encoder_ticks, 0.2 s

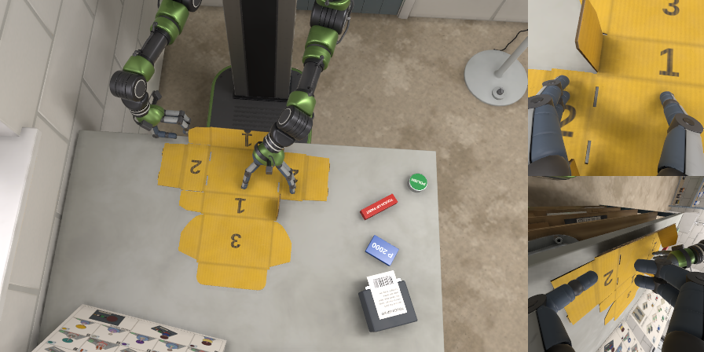R joints 17 -12 111 11 -90 -106, 414 -192 60, 16 74 -65, -14 67 73, 45, tips 0 -32 129, 12 31 130, -12 31 131. L joints -13 -5 96 36 -56 80, 546 77 19, 56 4 -83, 1 -100 -4, 126, tips 0 73 145, 12 -72 146, -12 -74 145. Torso joints 750. Base. Camera 969 108 1435, -30 -3 -95, -8 100 -1
2243,1913,3314,2176,1024,843,45,0,-32,129,12,31,130,-12,31,131,1895,1996,3139,2461,1407,2958,126,0,73,145,12,-72,146,-12,-74,145,750,0,0,2048

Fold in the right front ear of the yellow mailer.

2227,1859,3320,2173,1073,851,46,0,-32,129,12,31,130,-12,31,130,1894,2001,3109,2459,1418,2952,126,0,73,145,12,-72,146,-12,-69,147,749,0,0,2048
